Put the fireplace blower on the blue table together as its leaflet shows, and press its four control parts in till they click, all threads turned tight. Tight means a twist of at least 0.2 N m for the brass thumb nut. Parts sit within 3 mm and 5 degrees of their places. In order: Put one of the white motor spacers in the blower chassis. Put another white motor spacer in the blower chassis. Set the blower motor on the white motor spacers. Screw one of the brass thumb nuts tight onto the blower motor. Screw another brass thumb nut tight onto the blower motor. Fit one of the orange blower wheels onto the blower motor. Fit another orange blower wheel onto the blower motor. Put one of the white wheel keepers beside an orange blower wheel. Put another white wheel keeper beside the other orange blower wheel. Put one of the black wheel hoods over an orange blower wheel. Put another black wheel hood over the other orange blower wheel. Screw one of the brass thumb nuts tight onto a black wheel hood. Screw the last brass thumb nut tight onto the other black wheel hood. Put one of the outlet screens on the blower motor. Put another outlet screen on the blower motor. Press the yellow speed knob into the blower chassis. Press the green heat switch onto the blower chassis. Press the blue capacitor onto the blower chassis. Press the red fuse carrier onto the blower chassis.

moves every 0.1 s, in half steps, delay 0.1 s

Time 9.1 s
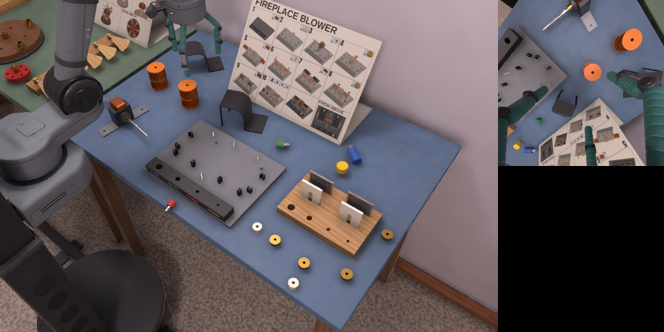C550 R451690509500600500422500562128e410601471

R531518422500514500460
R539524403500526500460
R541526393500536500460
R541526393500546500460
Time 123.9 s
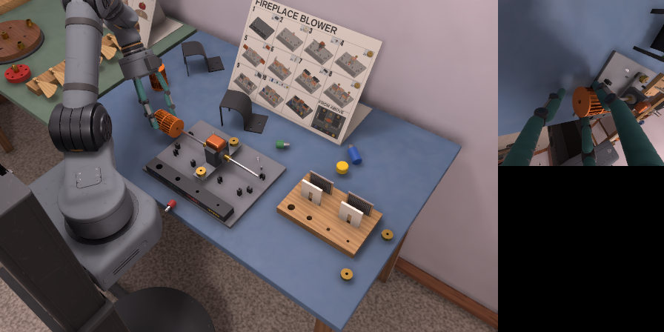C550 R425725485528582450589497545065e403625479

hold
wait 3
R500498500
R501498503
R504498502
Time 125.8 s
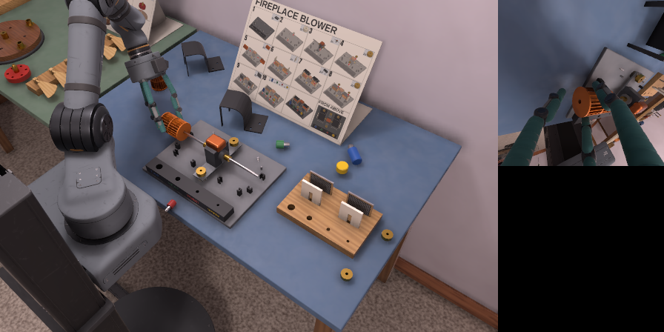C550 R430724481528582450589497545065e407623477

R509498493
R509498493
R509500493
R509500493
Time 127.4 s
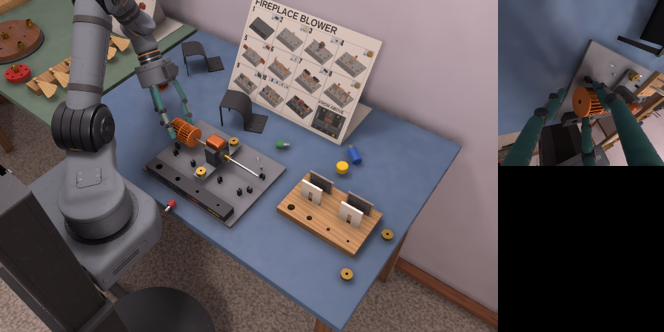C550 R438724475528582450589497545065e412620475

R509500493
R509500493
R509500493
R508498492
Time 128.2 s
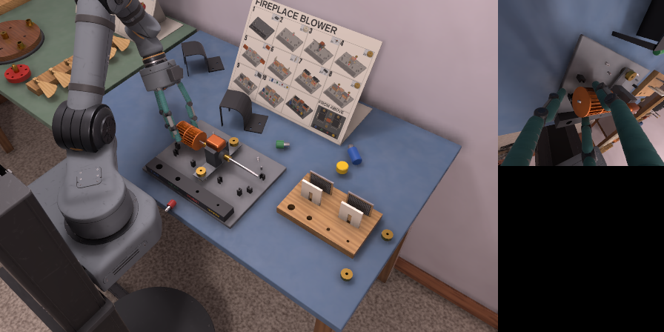C550 R442724472528582450589497545065e414619473

R509500493
R509500493
R509498493
R509498493
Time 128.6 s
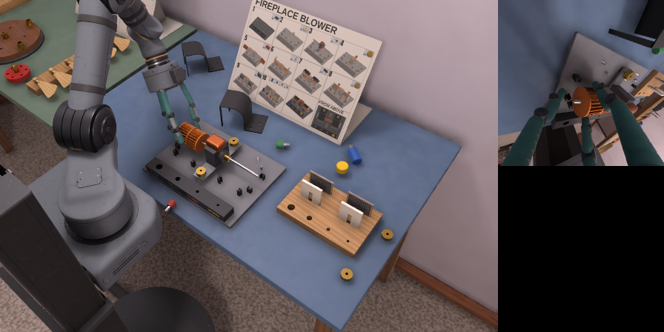C550 R444724470528582450589497545065e416618473

R509500493
R507500494
hold
hold
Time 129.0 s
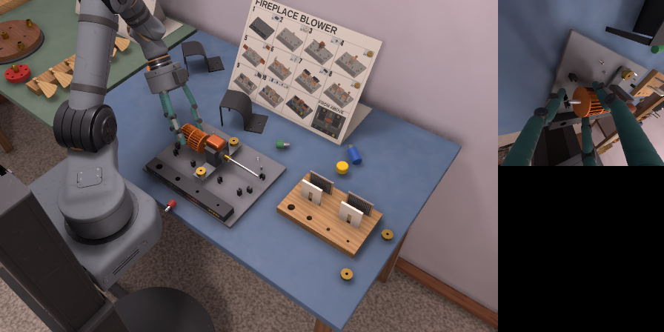C550 R445724469528582450589497545065e417618472

R501500498500500500513
R500500500
hold
hold
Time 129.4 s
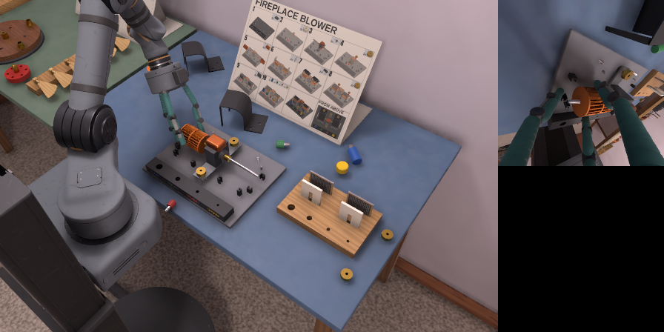C550 R446724469528582450589497545076e417618472

hold
hold
hold
hold
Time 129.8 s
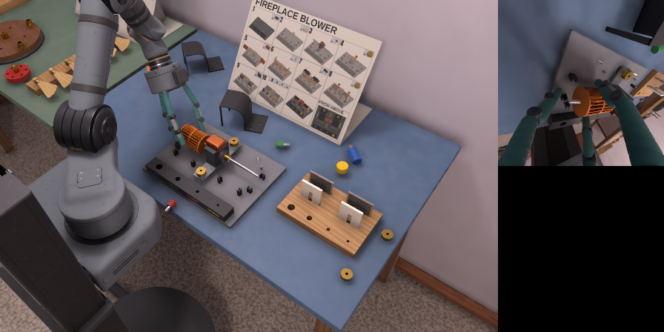C550 R446724469528582450589497545078e417618472

R493480512
R486458529501500503500
R481450550505500509500
R478452567510500517511
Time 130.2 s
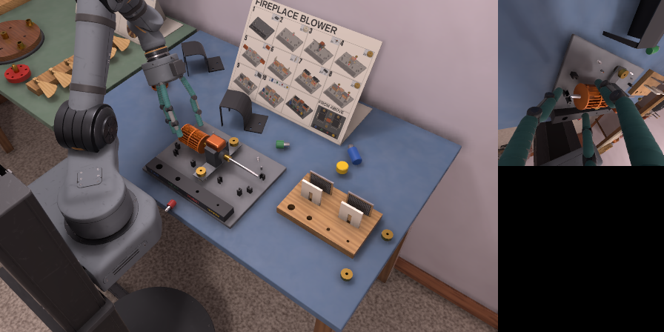C550 R443718474527583451589497545078e416616471

R478466578521502533500
R481482581532504548500
R486490574536502552500
R488494569538502553500
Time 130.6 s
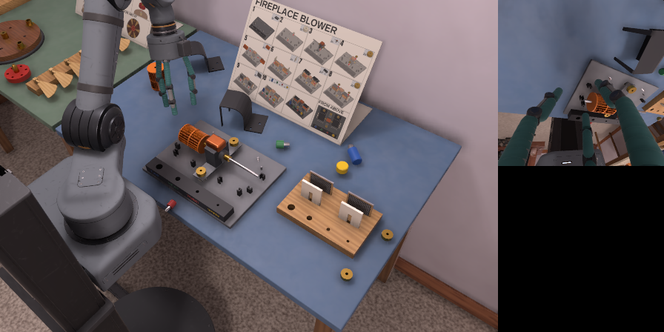C550 R439712488507593463589511545078e421613468

R486494564540504554500
R489494563540504554500
R491494561542504555500
R489494561542504555500
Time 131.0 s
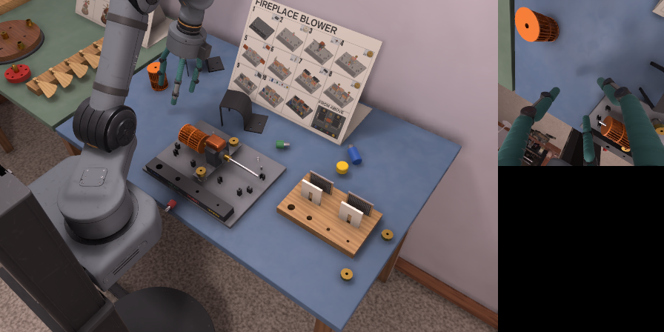C550 R436711504464593494579534551089e436613464

R490492559541504552500
R489492561541504552500
R488492564543506553500
R486494570543506553500e568580524
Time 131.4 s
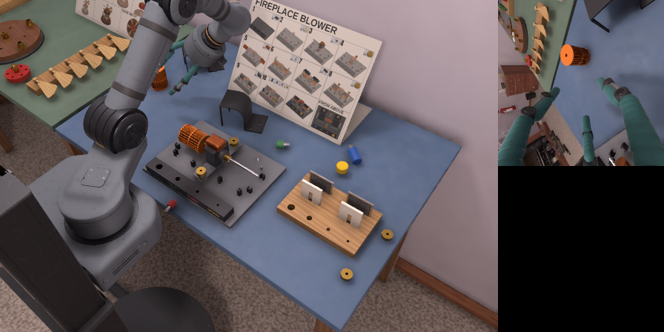C550 R433709517432571519564546562089e454620465

R481498581540506549500
R473504584534508543500
R471512564521506526500
R471518538511504511500
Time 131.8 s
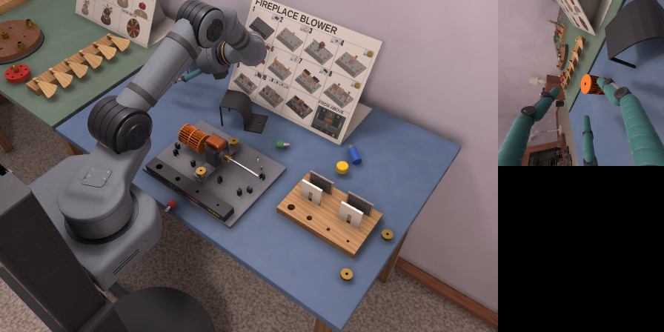C550 R428709533414537535550548572089e465640473

R480512517
hold
hold
hold
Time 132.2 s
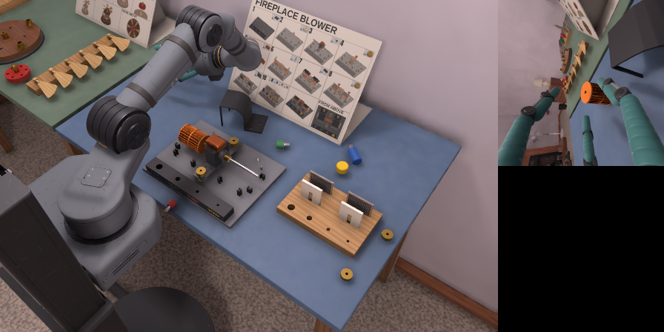C550 R424711537413534537550547573089e464645476

hold
hold
hold
R488510503
R473522508
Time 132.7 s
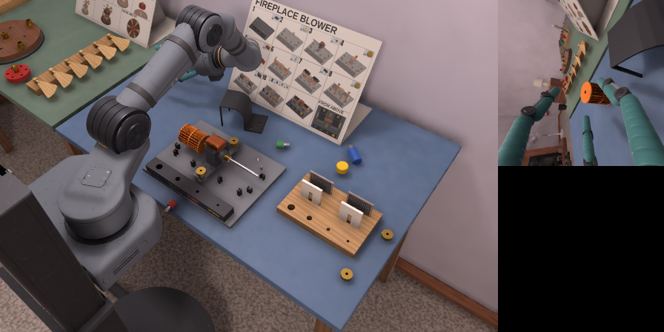C550 R425711537414534538550547573089e464645476

R465528511
R465528511
R469526513
R471524512500502500466
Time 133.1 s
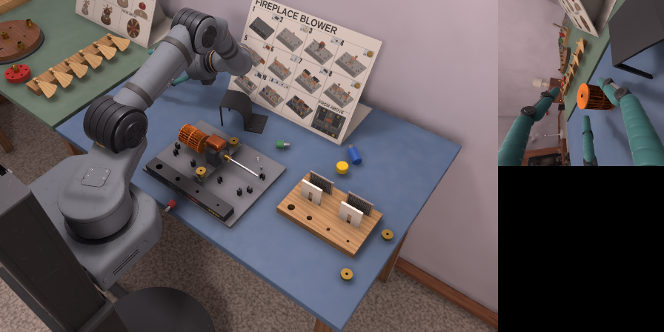C550 R417717539414534537550547573089e460648479

R482514507
hold
R502500501
R500500500
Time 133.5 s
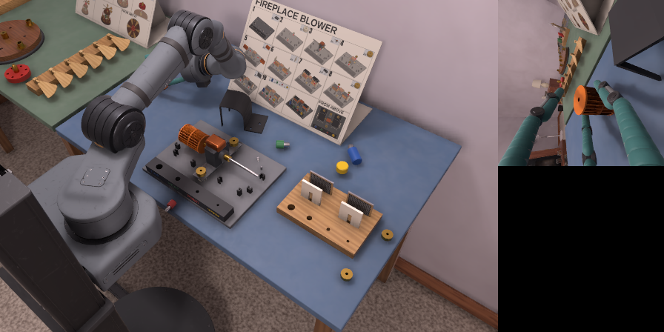C550 R414720541414534538550547572068e458651481

hold
hold
R510478487501500498500
R525458472503498497500
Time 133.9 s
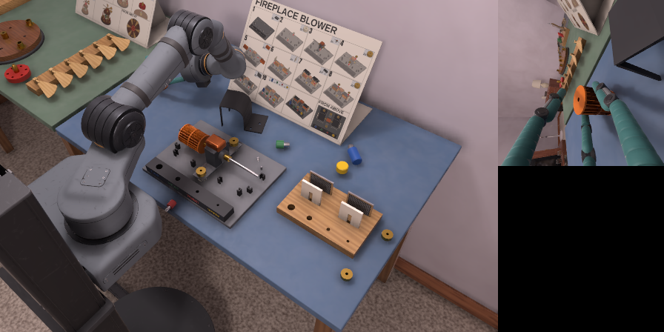C550 R414719540414534538550547572064e458650481

R548452442510494491500
R567458418518490484500
R577464406527484477500
R576466404534478471500
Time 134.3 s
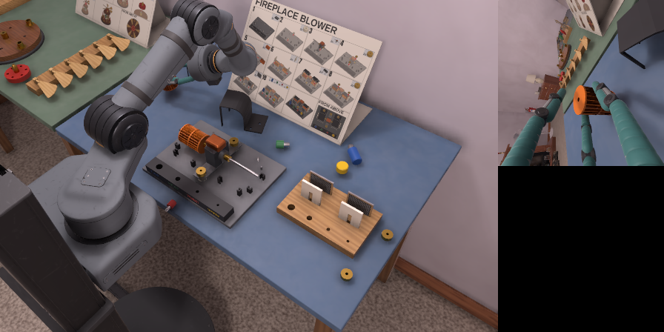C550 R426710526416539539552534578063e463638472

R576466404542472463500
R578468403547466457500
R578470403551460452500
R578474403554456449500
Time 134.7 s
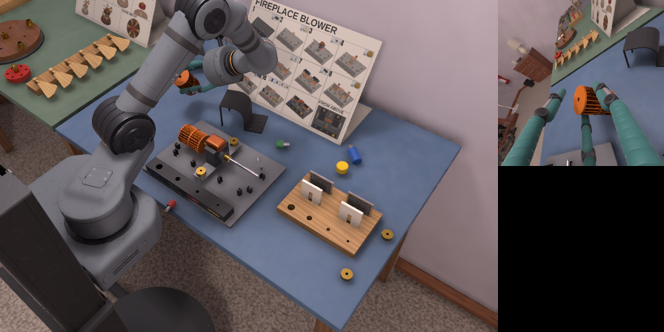C550 R442703505422551537538491592063e469623456

R577478405553450446500
R577484406551444446500
R576490408551440446500
R576496408549438447500e496474448
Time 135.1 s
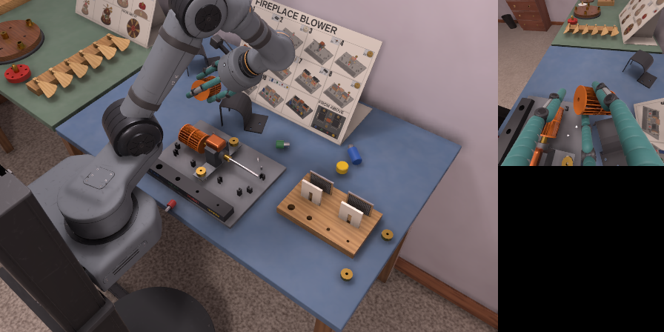C550 R459699485434567533489447584063e470612441

R576504408544436447500
R574510408540434447500
R577516405537430448500
R581522402534430451500
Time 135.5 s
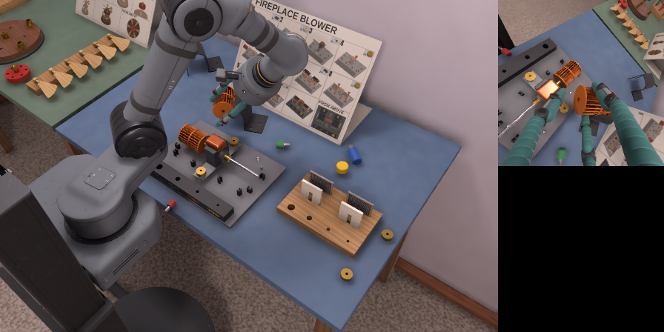C550 R475700465448580530433441545063e469606429

R581526402528432455500
R581526402522436457500
R579528401518442462500
R579528401514448467500
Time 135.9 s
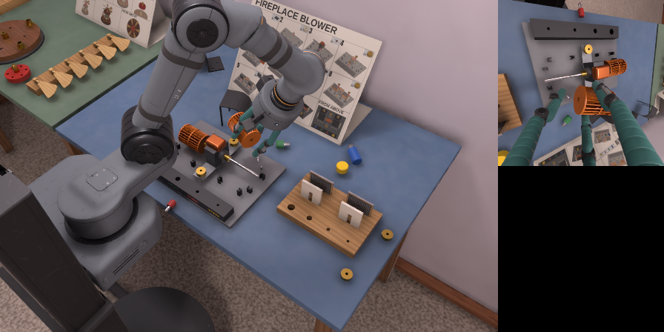C550 R493705443463590525407464492063e473604419

R578528403511458474500
R572530407506468481500
R556542424503480488500
R536552450500492494500
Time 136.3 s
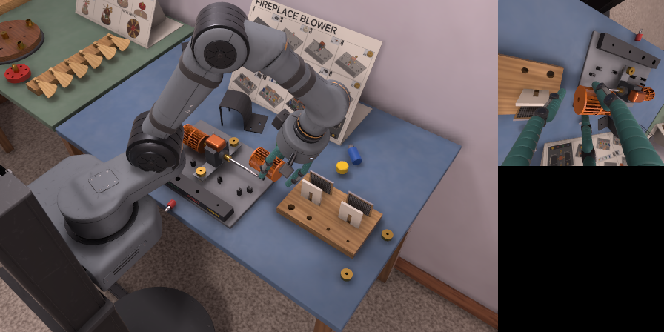C550 R509712422472593522409481463063e483607408

R512554481500498496500
R496546500499500497500
R491526505
hold
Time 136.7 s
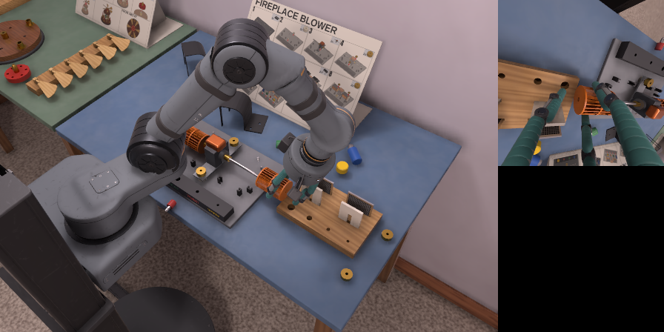C550 R511722418473594522410483460063e491612404

R499500502
hold
hold
hold
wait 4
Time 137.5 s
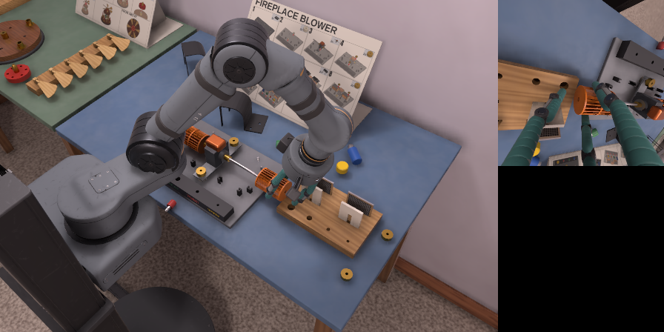C550 R511723419473594522410483461063e491612405

R499498497
R496498498
R492500503
R491500507498500499500
R492500508
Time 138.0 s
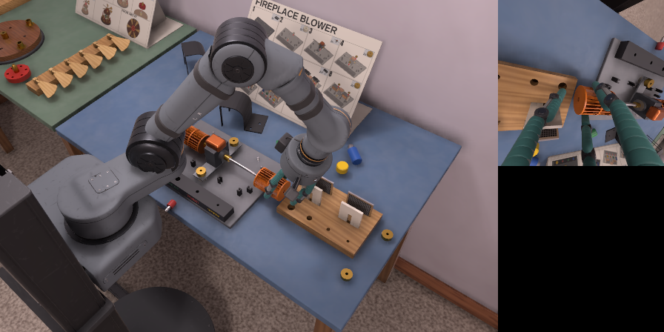C550 R510723419473594522410483461063e490612405

R492500508
R491500507
R491498507
R491498507
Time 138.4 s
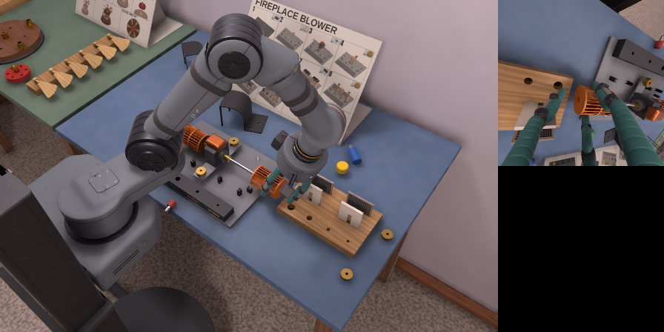C550 R508723421474594521409483461063e488611406

R491500507
R491500507
R491500507
R491498507
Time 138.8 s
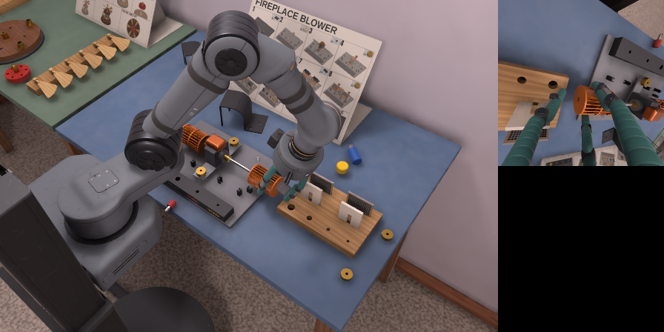C550 R506723422474594521409483461063e487610407

R492498508
R491500507
R491500507
R492500508
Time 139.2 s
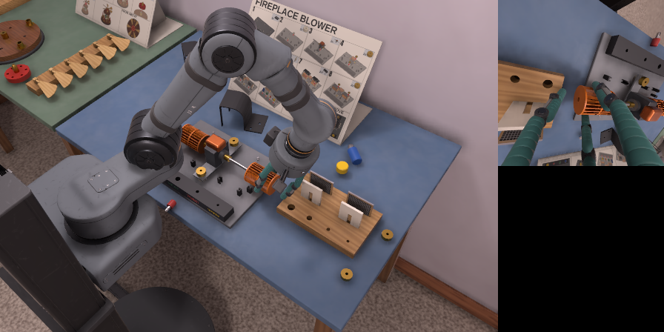C550 R504723424474594521409483461063e486610408

R492500508
R491498507
R491498507
R491500507
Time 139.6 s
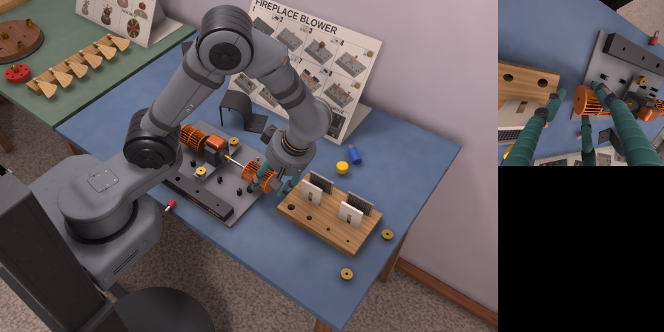C550 R502723425474594521409483461063e484609409

R491500507
R491500505
R491498507
R491498507
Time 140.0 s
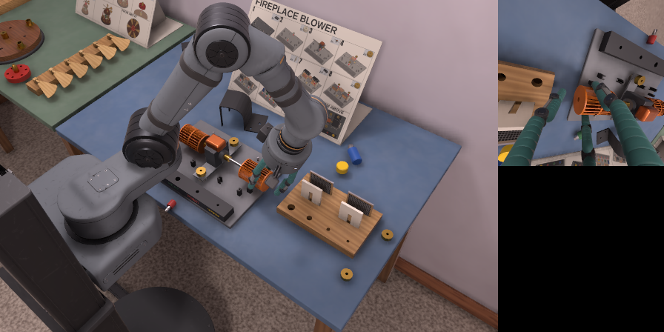C550 R500723427474594521409483461063e483608410

R491500507
R491500507
R492498508
R491498507
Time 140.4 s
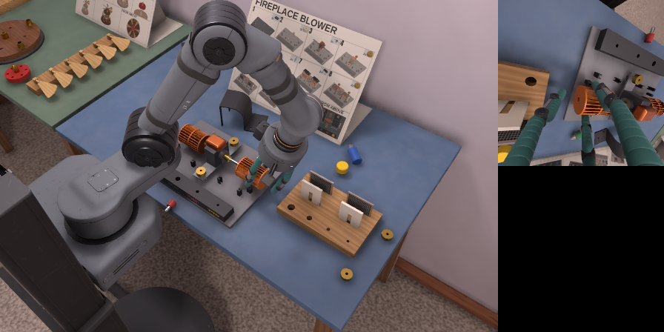C550 R498723428474594521409483461063e482608412

R491500507
R491500507
R492498508
R492498508
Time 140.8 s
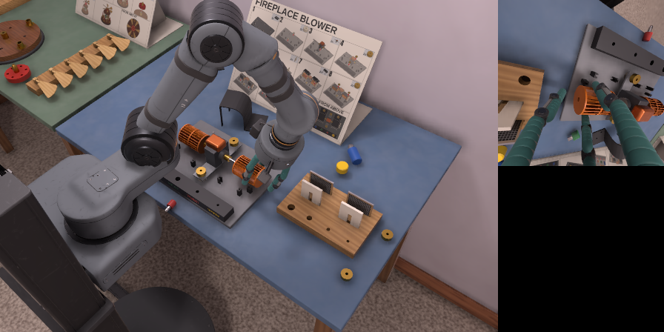C550 R496723430474594521409483461063e481607413

R491498507
R491498507
R490498509
R491498507
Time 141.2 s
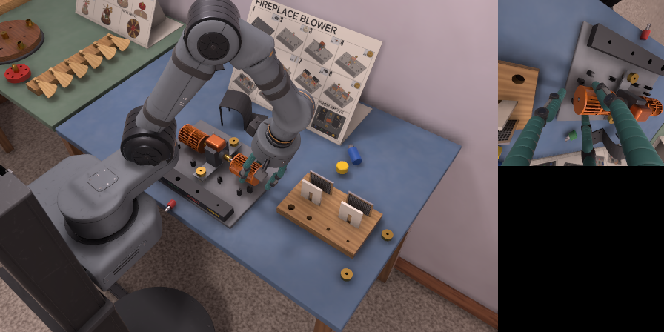C550 R494723431474594521409483461063e479607414

R491498507
R491498507
R491498507
R491498507
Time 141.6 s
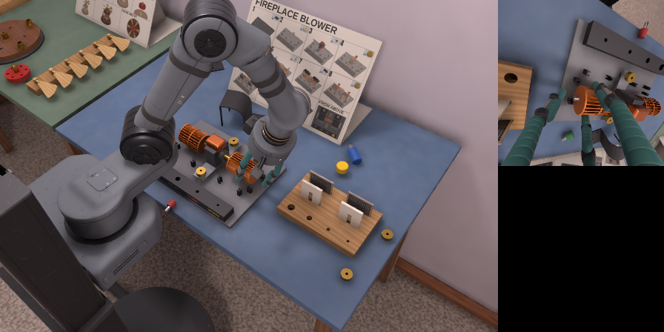C550 R492723433474594521409483461063e478606415

R491498507
R491498507
R493498506502500501500
R497498503
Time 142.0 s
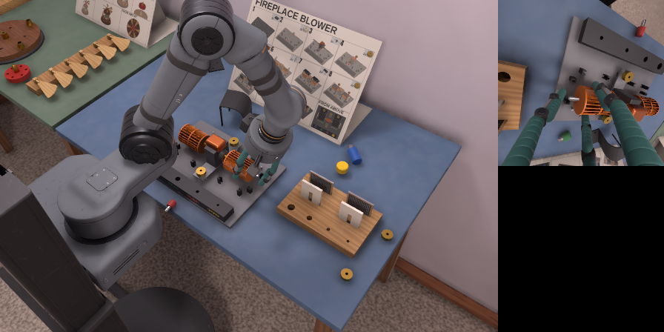C550 R490723434474594521409483461063e476606416

hold
hold
R500498500500500500515
hold
hold
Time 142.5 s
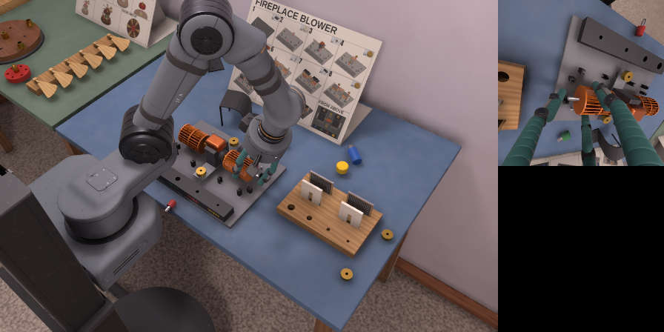C550 R490723435474594521409484461065e476606416

hold
hold
hold
hold
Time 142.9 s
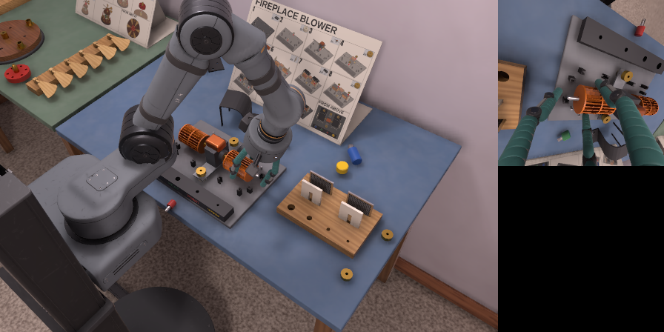C550 R490723435474594521409484461079e476606416

hold
R507478494
R516454487497504501500
R534442477491524501500
R550442469484544502503
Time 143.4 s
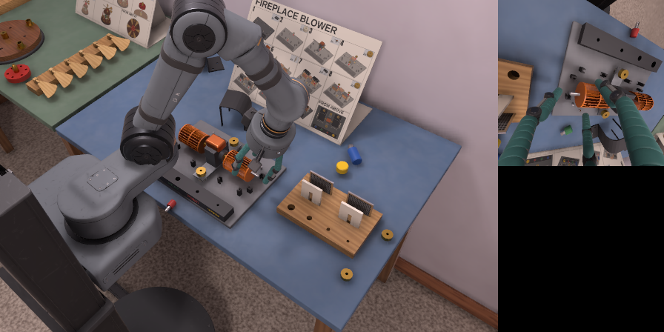C550 R492716433475595521408483465079e473604415

R558456466475566502500
R557472468471580501500
R553480472472586499500
R551484472474588495500
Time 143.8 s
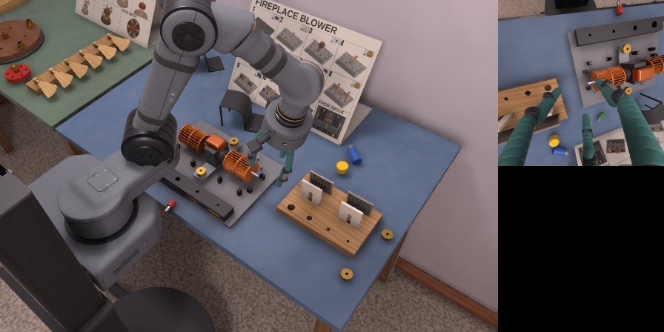C550 R505707425483598514404481519082e470602413

R552486470476588494500
R554488469480588491500
R562494466482584490500
R565504465485574489500e521520507
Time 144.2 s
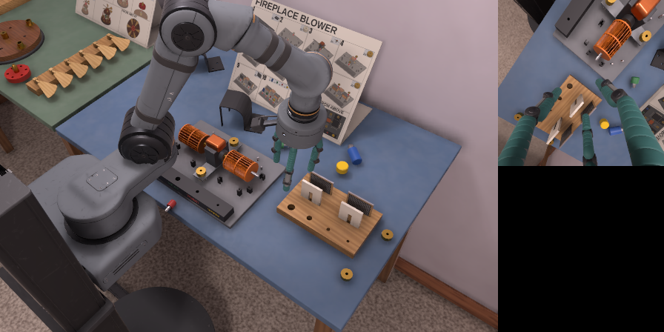C550 R516704419495600505437493577082e470602414

R548522475491548492500
R522534490495520496500
R506524496
hold
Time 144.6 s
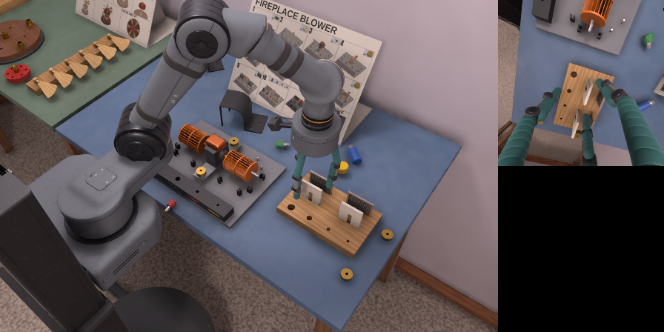C550 R525708414499600500463500593082e475606414

hold
hold
hold
hold
R500500500
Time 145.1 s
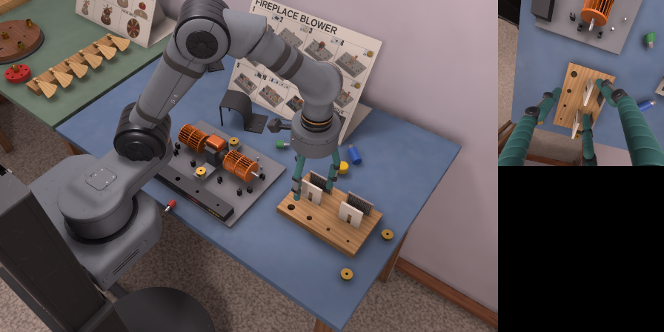C550 R525709414500600500463500593082e475607414

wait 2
R500518500
R499536497501500498500
R499544497
R498538499500500500473
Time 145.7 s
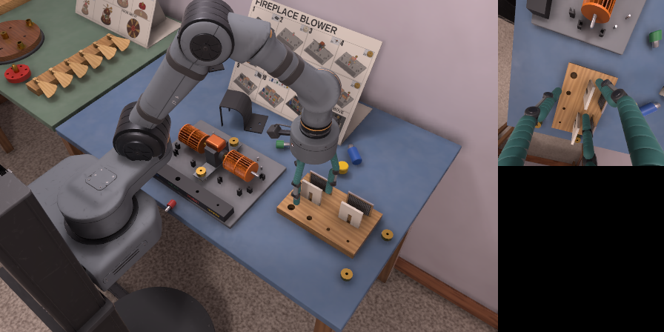C550 R525715414500600500462500593082e477608414

R498524499
hold
R500500500
hold
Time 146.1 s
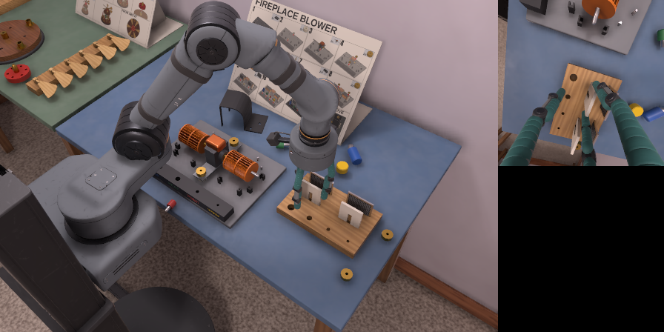C550 R525719414500600500463500593066e479610414

hold
R500478500
R500454500501498498500
R491434505500488500500
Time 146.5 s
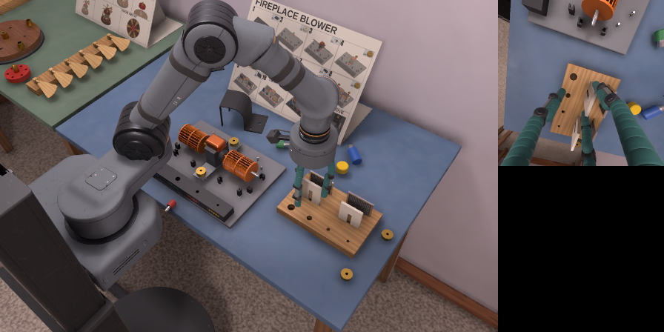C550 R525716414500600500462500593065e478609414

R480428511500474500500
R466438518499446502500
R457454525499422502500
R454466526499412502500
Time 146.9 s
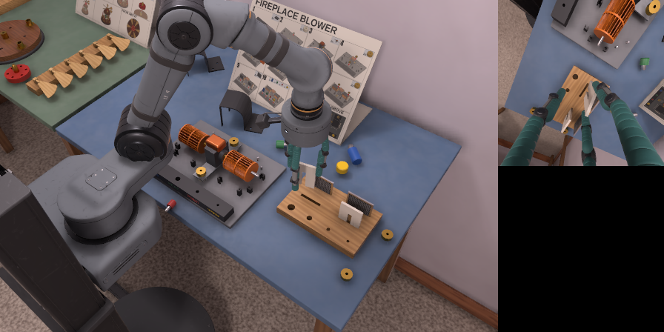C550 R519702417501600500436501577065e468603415

R456474523499410502500
R458478523501410503500
R457480525501412503500
R449480528499412502500
